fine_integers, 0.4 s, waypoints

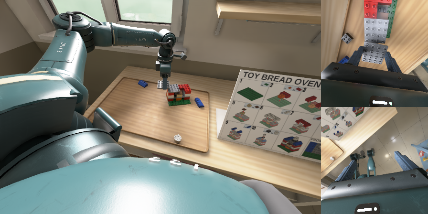R 396 -264 329, 0 0 -100, 0 -100 0, 110. L 496 361 121, -1 0 -100, -78 -63 1, 63. Base. Head 40 48. Camera 90 51 495, 52 43 -74, 64 -77 0
39639,-26358,32939,31413,-2,6,11000,49611,36108,12101,28263,-13567,-53,6272,0,0,0,6965,8328

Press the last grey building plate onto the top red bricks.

39628,-26360,32931,31421,-3,-1,11000,56468,29915,12209,29047,-11870,-3,5377,-1,0,0,6965,8328
